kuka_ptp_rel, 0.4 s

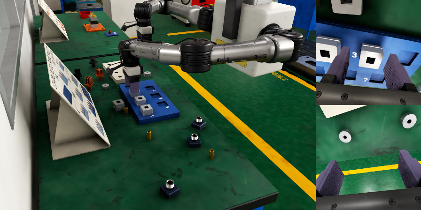R joints 99 89 -91 136 96 -95 55, 320 -390 149, 0 0 -100, -14 -99 0, 94. L joints 93 -3 -100 75 95 -81 70, 513 -125 72, 0 0 -100, -12 -99 0, 60. Torso joints 264. Base. Camera 951 906 630, -42 -76 -51, -88 48 0

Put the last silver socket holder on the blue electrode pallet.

R: PTP_REL {A1 0.11, A2 0.09, A3 0.10, A4 0.03, A5 0.16, A6 -0.19, A7 -0.04}
L: PTP_REL {A1 -0.66, A2 -0.78, A3 -0.47, A4 -13.92, A5 1.28, A6 -0.98, A7 -8.25}
SET_torso({t1 -1.0})
